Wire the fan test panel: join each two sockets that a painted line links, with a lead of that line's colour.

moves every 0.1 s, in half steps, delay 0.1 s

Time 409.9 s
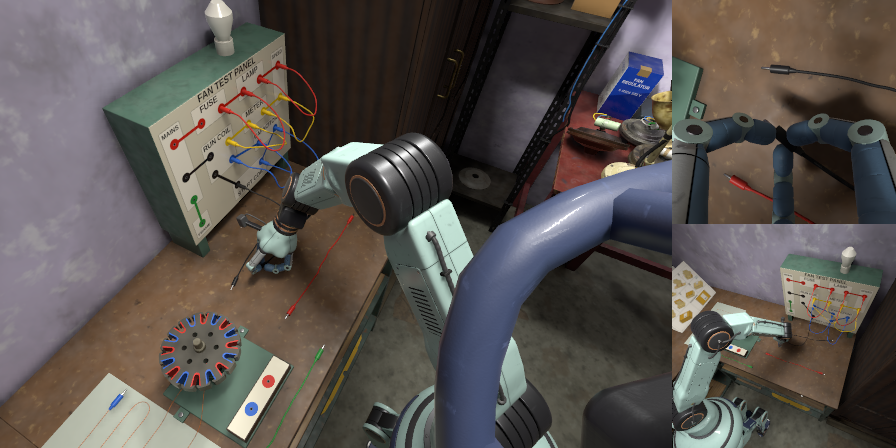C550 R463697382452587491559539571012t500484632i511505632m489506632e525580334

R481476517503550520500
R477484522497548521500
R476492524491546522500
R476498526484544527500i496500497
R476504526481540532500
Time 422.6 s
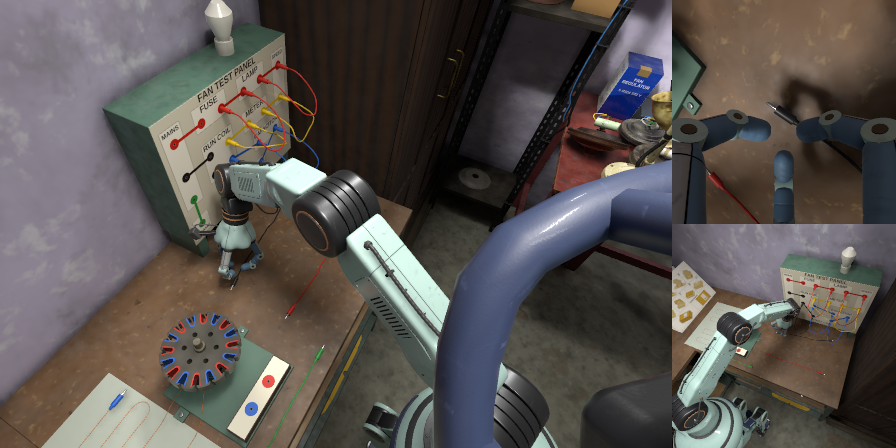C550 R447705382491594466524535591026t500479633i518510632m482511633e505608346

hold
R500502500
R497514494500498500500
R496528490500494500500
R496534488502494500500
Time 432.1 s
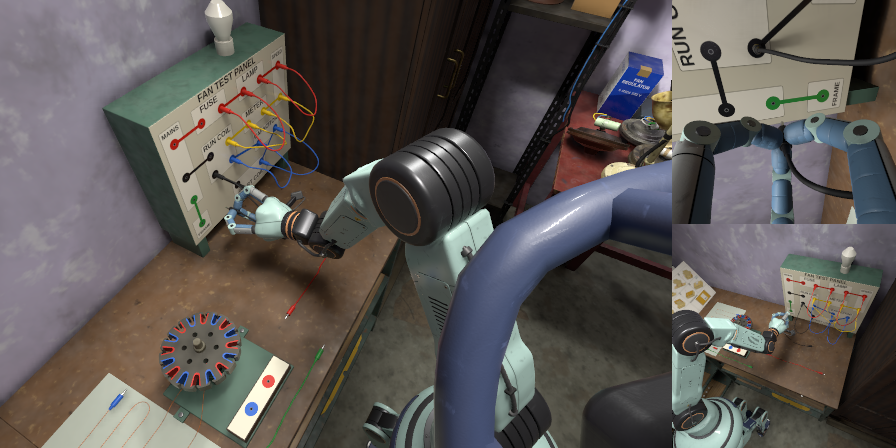C550 R450654393413524543491578438006t500490630i510503633m489504633e532570323

R492378491482504515500
R490382491496502515500
R485388496509498515500
R467418507512496512500
R447458525511494508500
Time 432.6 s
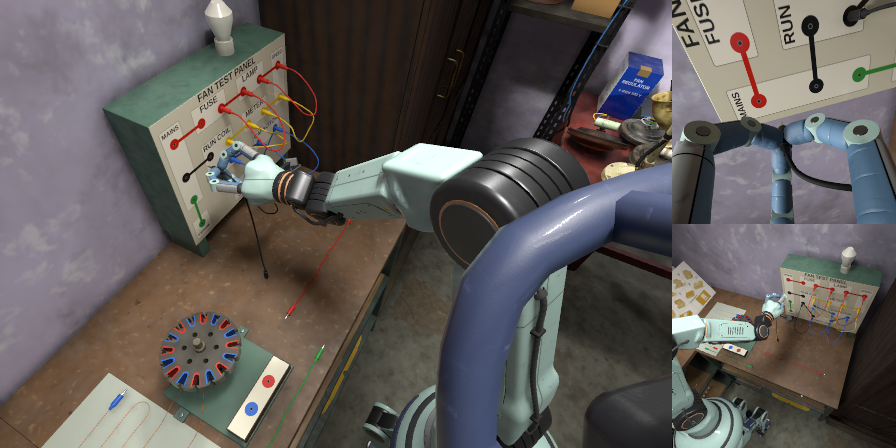C550 R446624392410513542481575437006t500490630i510503633m489504633e541563310

R440488532507494507500
R448500529505494505500
R466500518
R487500506
R498498500500500502500
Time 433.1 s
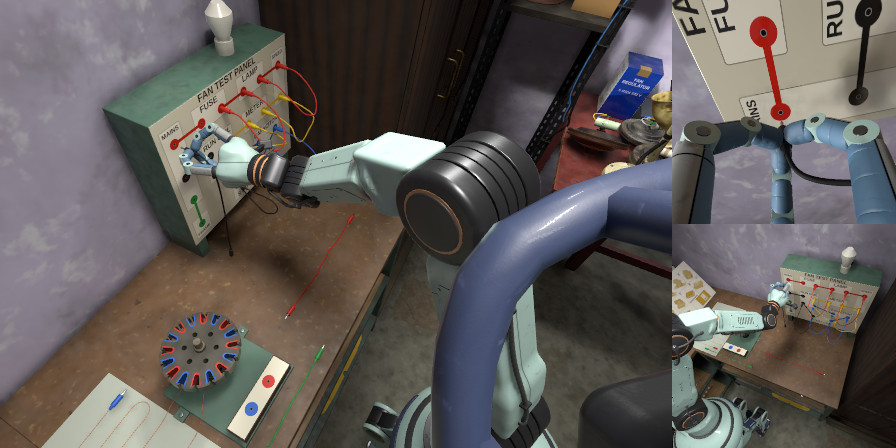C550 R435623397408508539481577439006t500490630i510503633m489504633e535567317

hold
hold
hold
hold
hold
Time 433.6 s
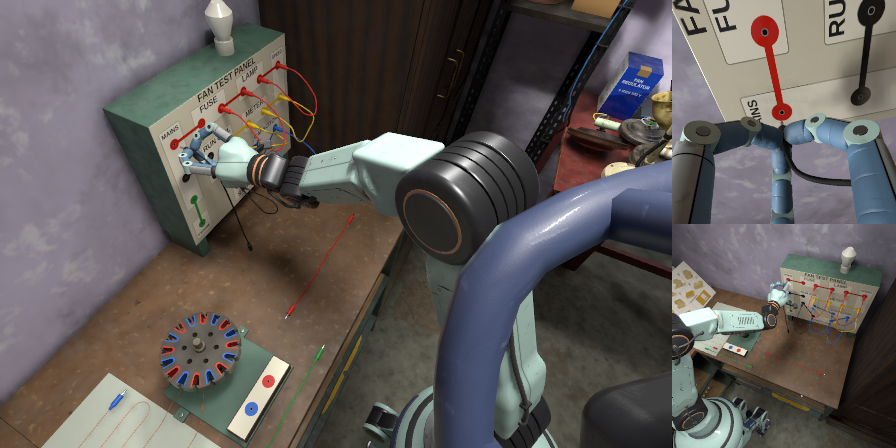C550 R435623397408508539480577439006t500490630i510503633m489504633e534567317

hold
hold
hold
hold
hold
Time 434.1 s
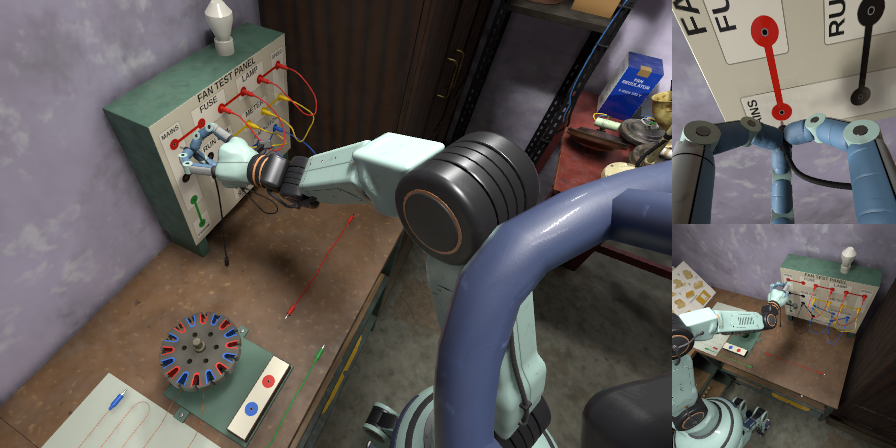C550 R435623397408508539480577439006t500490630i510503633m489504633e535567317

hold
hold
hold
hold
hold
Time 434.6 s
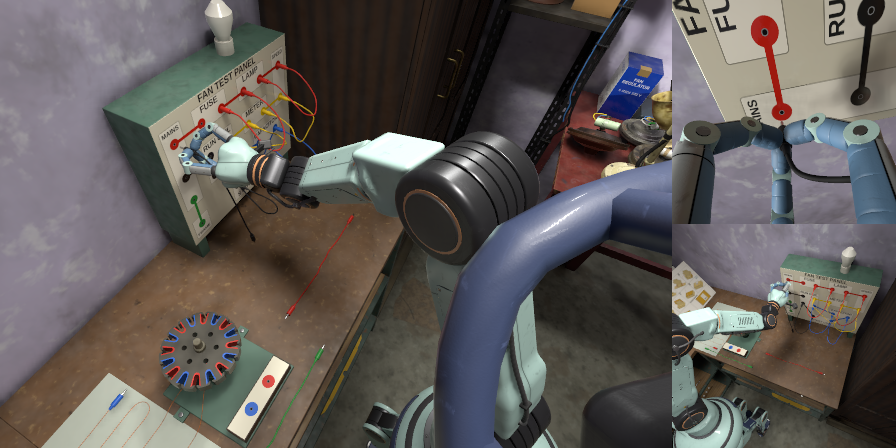C550 R435623397408508539480577439006t500490630i510503633m489504633e535567317

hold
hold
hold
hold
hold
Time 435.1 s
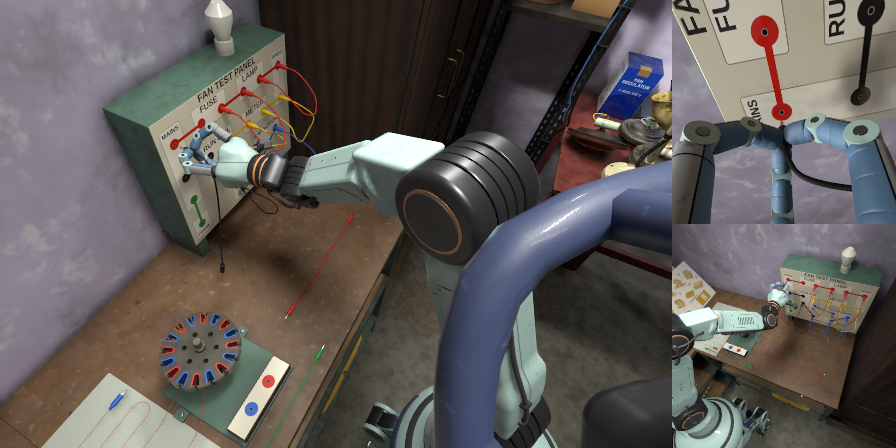C550 R435623397408508539480577439006t500490630i510503633m489504633e535567317

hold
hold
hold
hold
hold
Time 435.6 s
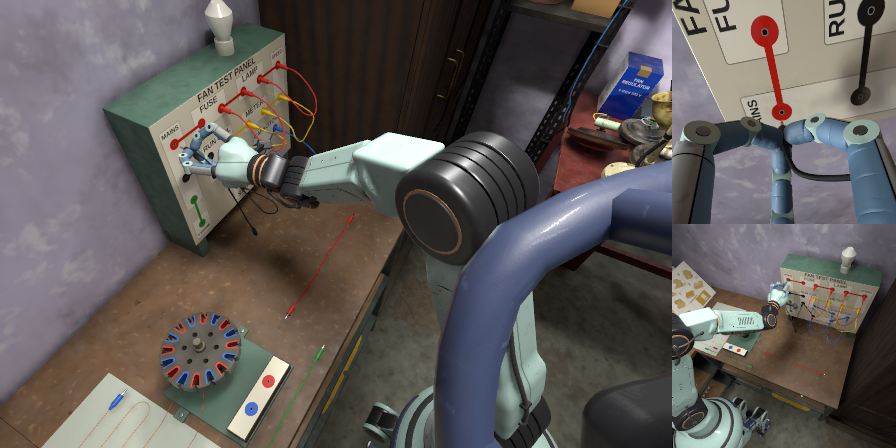C550 R435623397408508539480577439006t500490630i510503633m489504633e535567317

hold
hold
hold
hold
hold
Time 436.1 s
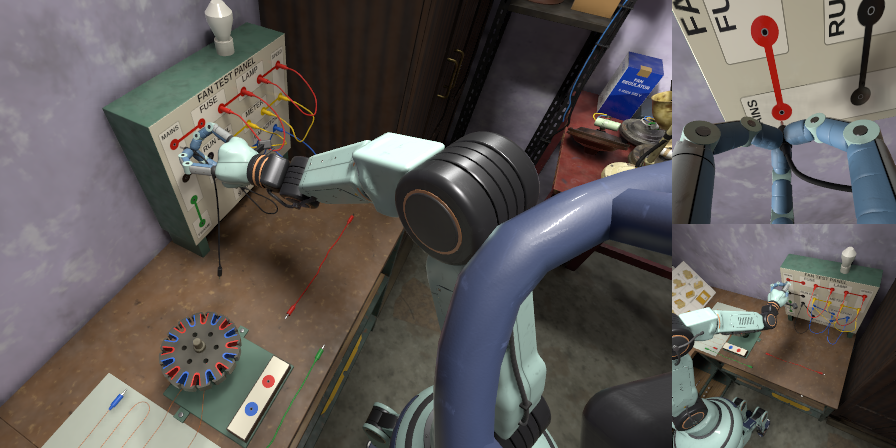C550 R435623397408508539480577439006t500490630i510503633m489504633e535567317

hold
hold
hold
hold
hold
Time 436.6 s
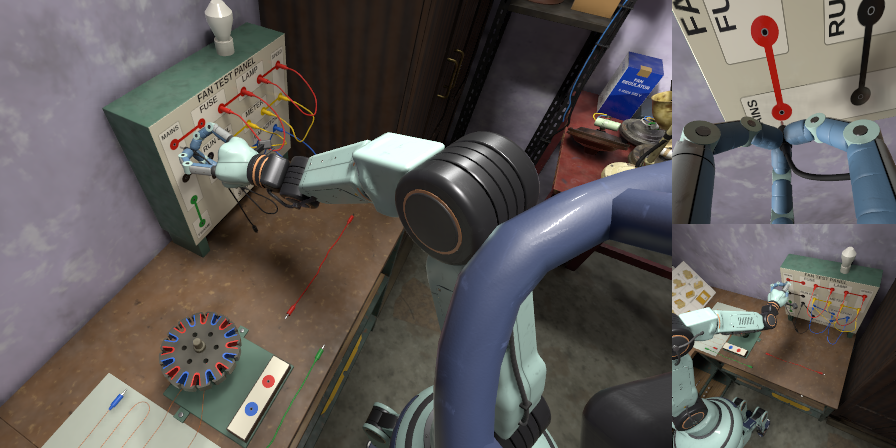C550 R435623397408508539480577439006t500490630i510503633m489504633e535567317

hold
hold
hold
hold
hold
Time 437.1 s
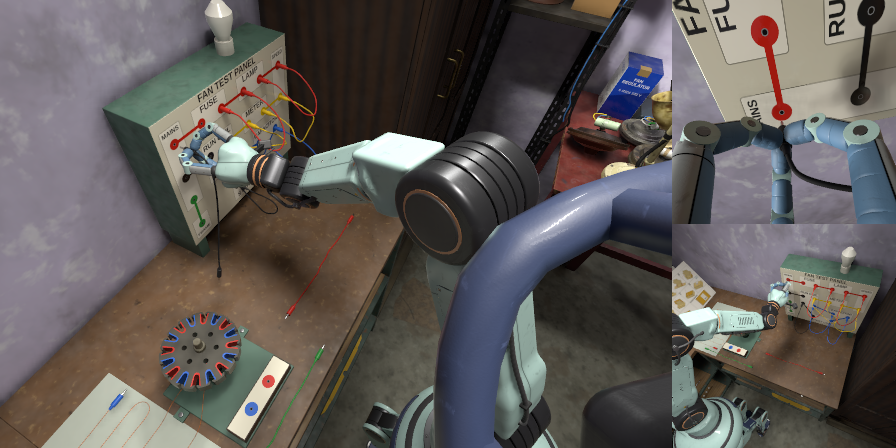C550 R435623397408508539480577439006t500490630i510503633m489504633e535567317

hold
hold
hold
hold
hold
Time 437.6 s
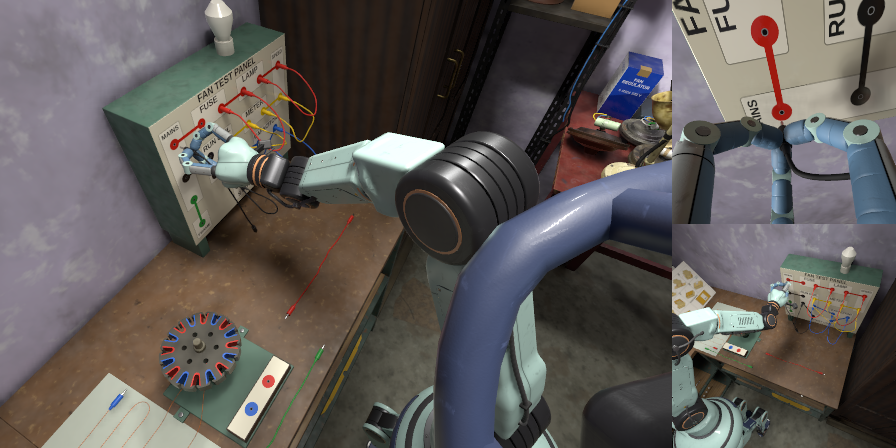C550 R435623397408508539480577439006t500490630i510503633m489504633e535567317

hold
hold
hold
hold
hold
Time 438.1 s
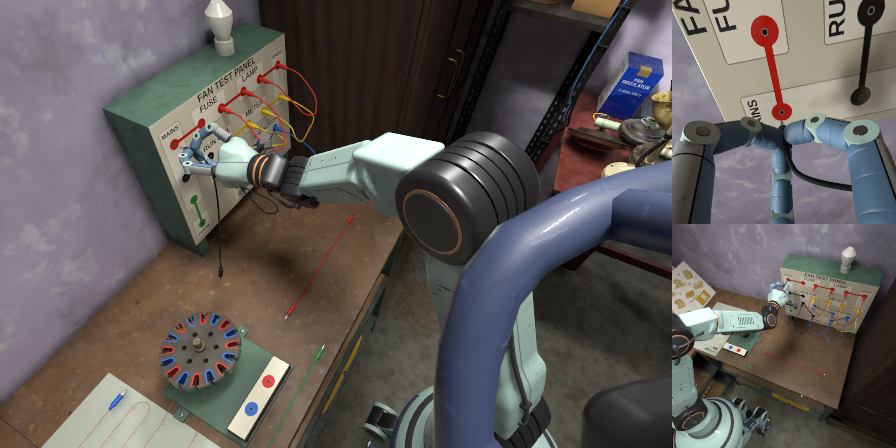C550 R435623397408508539480577439006t500490630i510503633m489504633e535567317

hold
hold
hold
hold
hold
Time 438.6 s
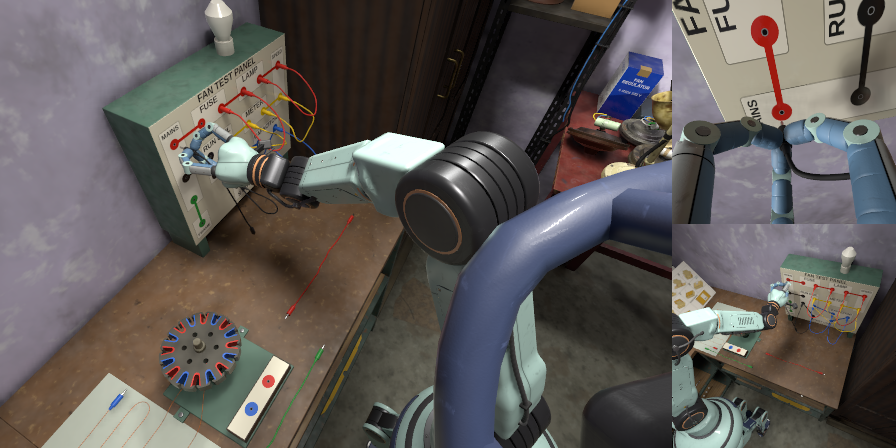C550 R435623397408508539480577439006t500490630i510503633m489504633e535567317

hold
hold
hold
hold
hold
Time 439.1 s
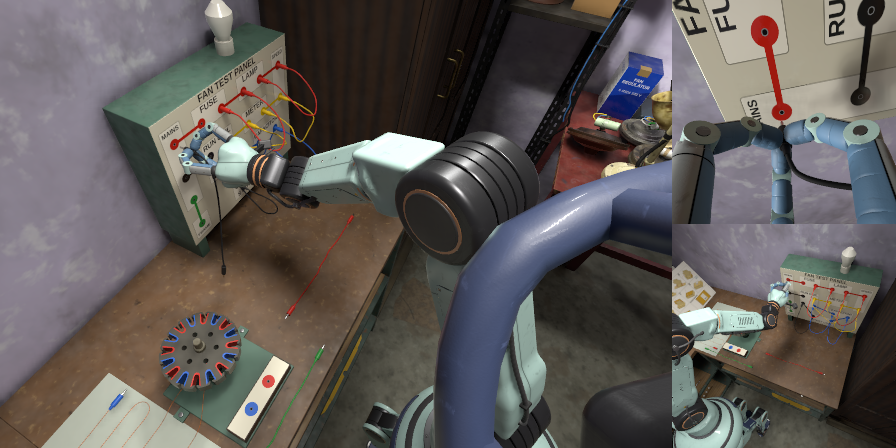C550 R435623397408508539480577439006t500490630i510503633m489504633e535567317

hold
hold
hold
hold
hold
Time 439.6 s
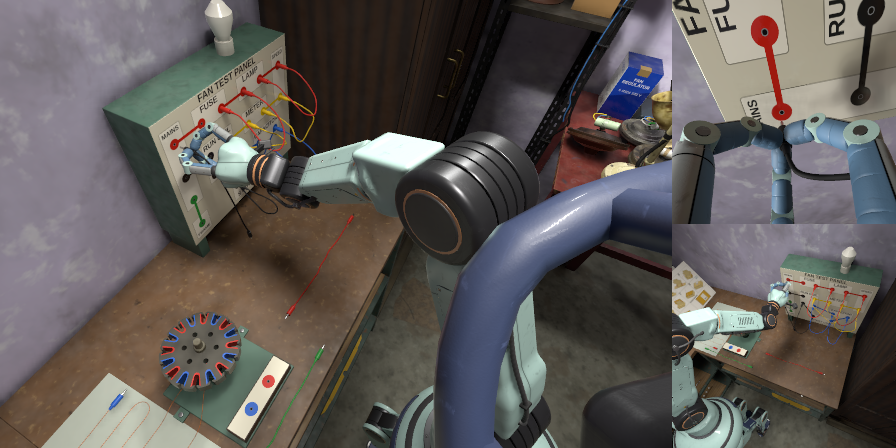C550 R435623397408508539480577439006t500490630i510503633m489504633e535567317

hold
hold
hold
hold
R494502503500498500500
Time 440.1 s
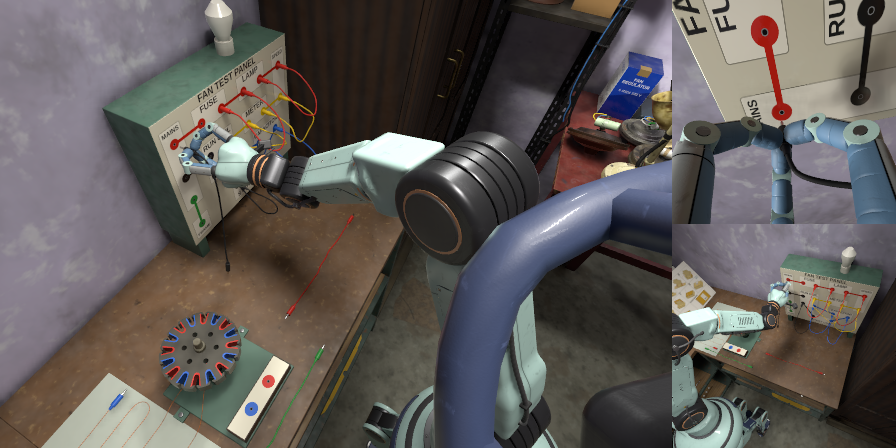C550 R435623397408508539480577439006t500490630i510503633m489504633e535567317

R491502506502496500500
R489502508502496498500
R489500508502496498500
R489500506
R487500506
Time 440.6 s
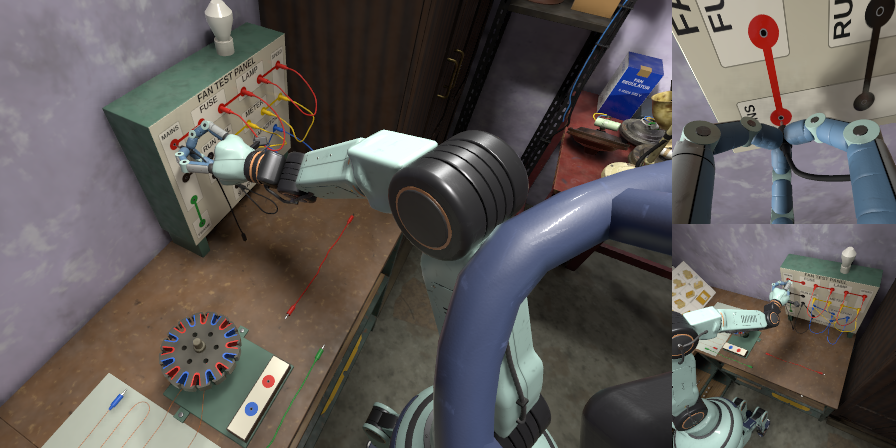C550 R432623399407508536483578439006t500490630i510503633m489504633e533568320

R487500506
R489502506
R492500503
hold
hold
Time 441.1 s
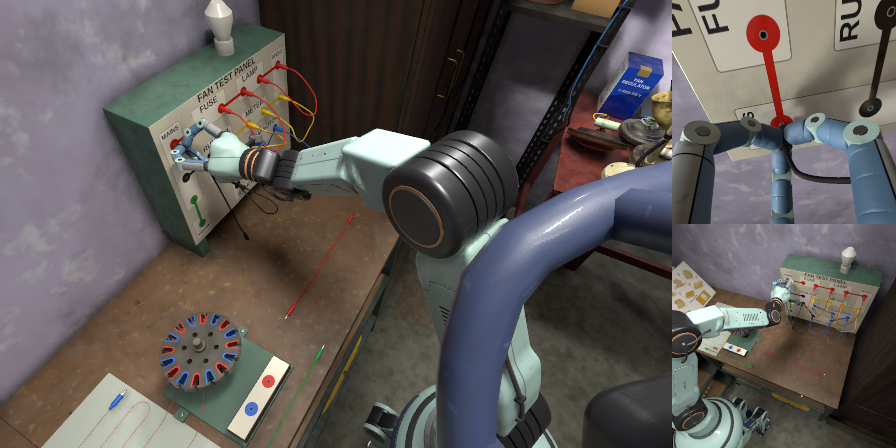C550 R430623400407508536483578439006t500490630i510503633m489504633e532569321

hold
hold
hold
hold
hold
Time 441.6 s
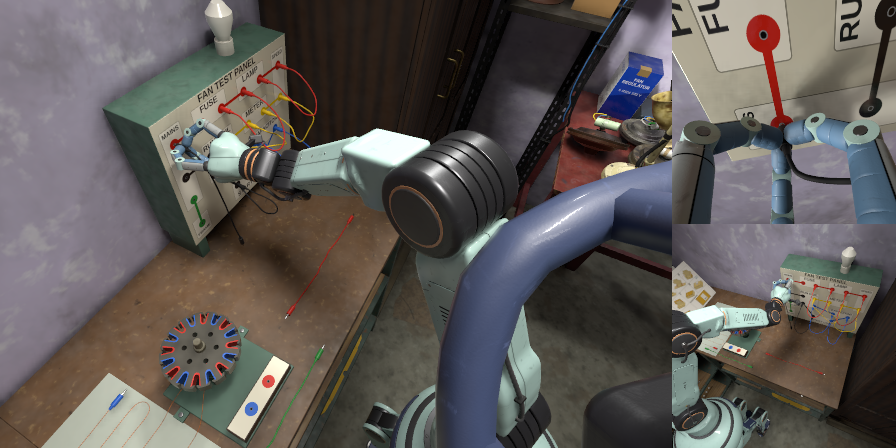C550 R430623400407508536483578439006t500490630i510503633m489504633e532569321

hold
hold
hold
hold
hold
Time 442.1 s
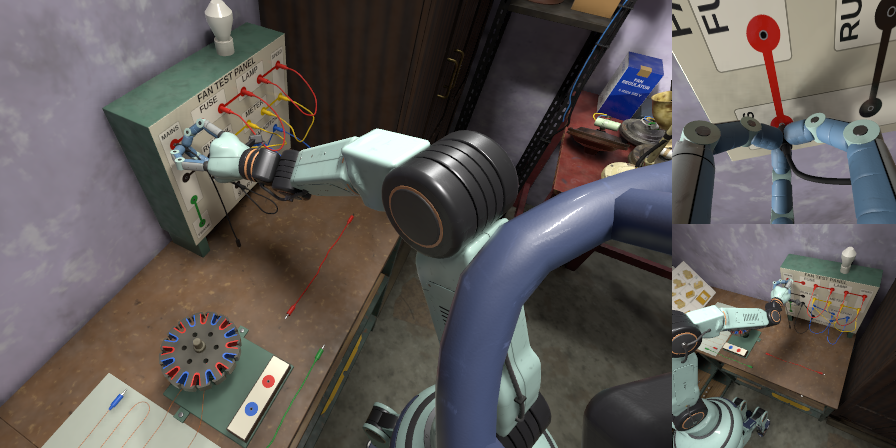C550 R430623400407508536483578439006t500490630i510503633m489504633e532569321

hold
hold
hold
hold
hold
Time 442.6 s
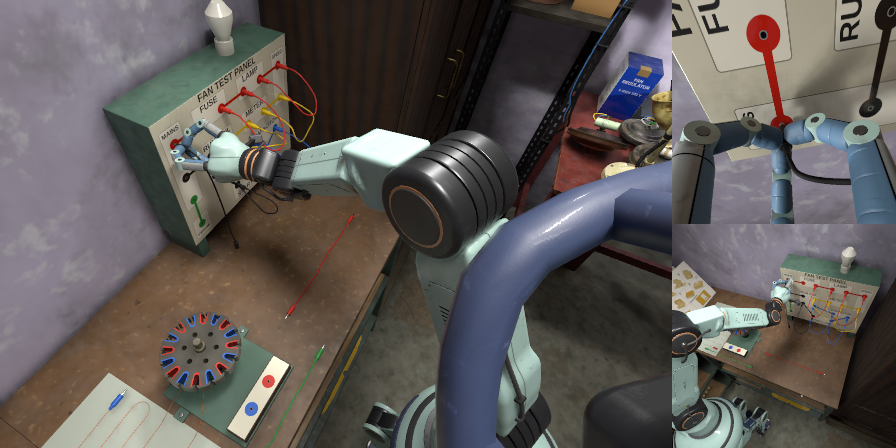C550 R430623400407508536483578439006t500490630i510503633m489504633e532569321

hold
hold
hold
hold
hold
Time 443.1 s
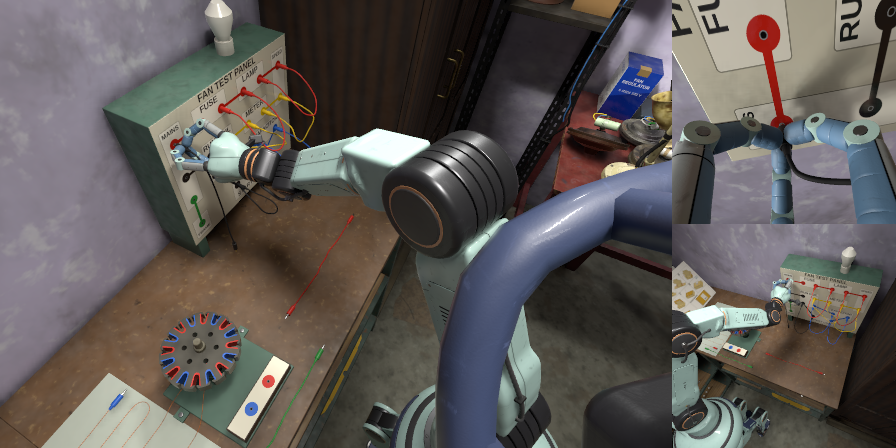C550 R430623400407508536483578439006t500490630i510503633m489504633e532569321

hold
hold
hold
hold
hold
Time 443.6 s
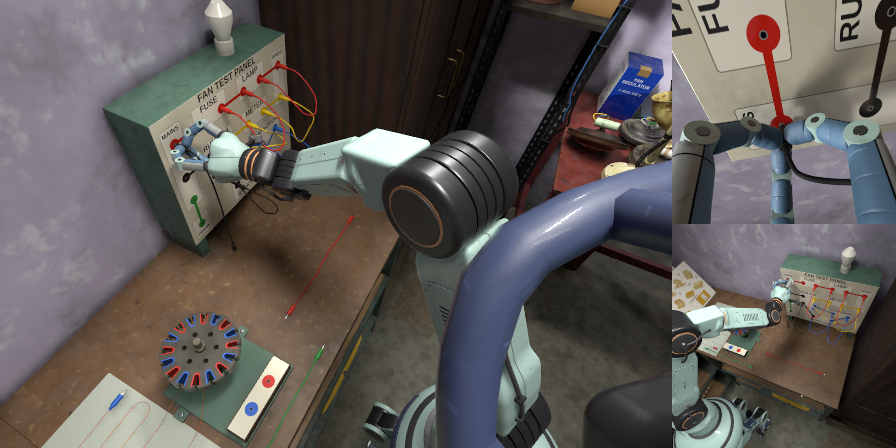C550 R430623400407508536483578439006t500490630i510503633m489504633e532569321

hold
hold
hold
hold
R494500501
R490500504
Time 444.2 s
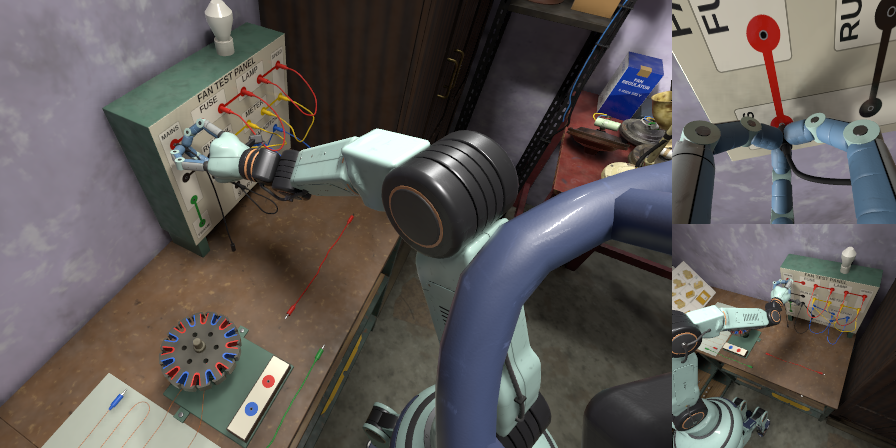C550 R430623400407508536483578439006t500490630i510503633m489504633e531569321

R490500504
R490500504t500504498i488495492m512495492
R494500503t500501500i496498498m504498498
R498500500t500499500i501500500m499500500
Rt500497500i503502500m497502500
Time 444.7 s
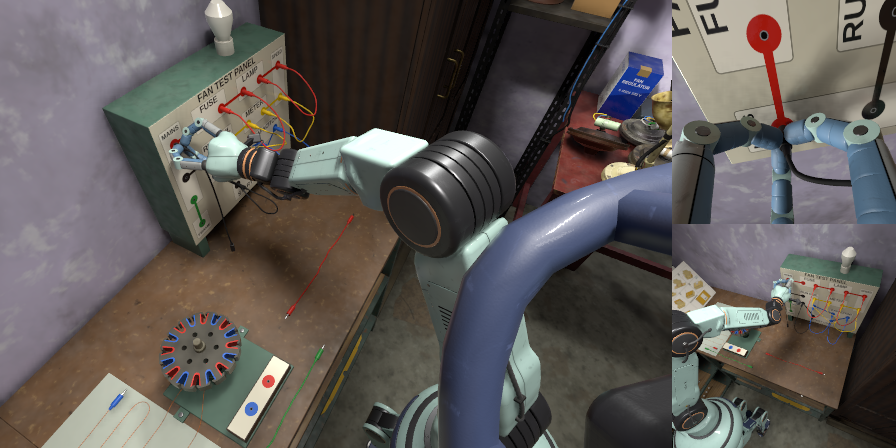C550 R429623401407508536483578439007t500490630i511503633m488504633e531570321

Rt500494500i505504500m495504500
Rt500492501i505505499m495505499
Rt500496502m497504499
Ri501503500m500502500
R506500499t500497502i503503500m498502500
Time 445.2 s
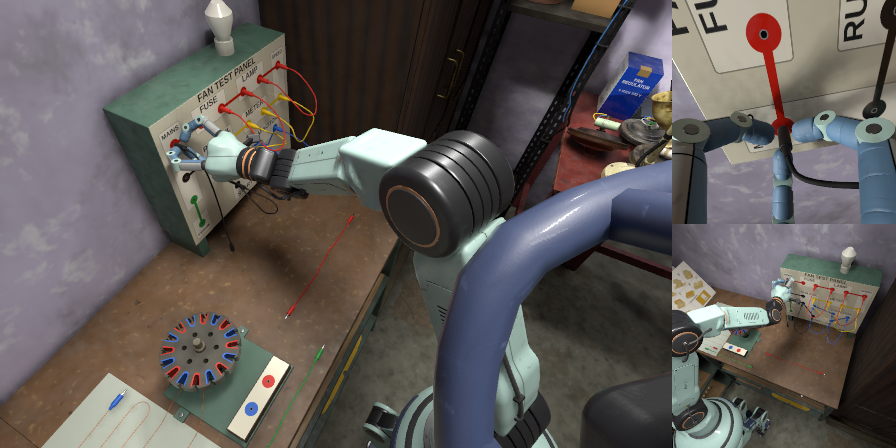C550 R429623401407508536483578439020t500483631i516508632m484509632e531570321

R530500485498504498500t500496501
R562500468495506497500
R589500451493508493500
R602508445490510491500
R606522442482516487500
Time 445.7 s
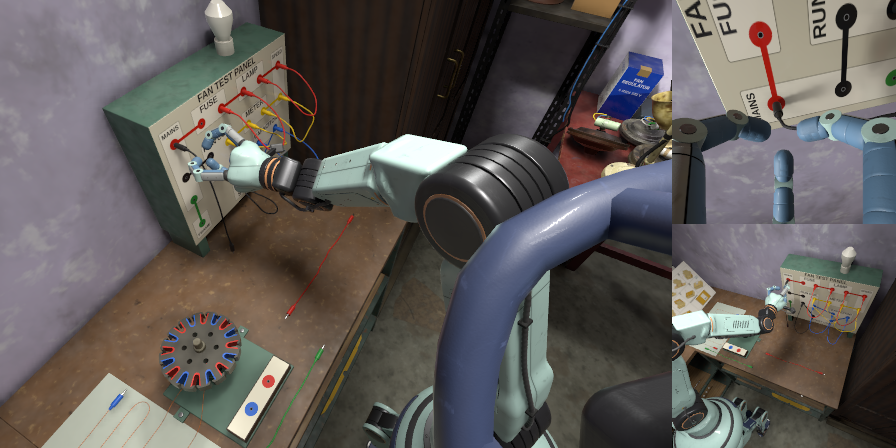C550 R447624392410514542482575437026t500479632i519510632m482510633e542562309

R602540441473522482500
R596560444464526480500
R581578450458528479500
R562598459451532474500
R540610469450532470500
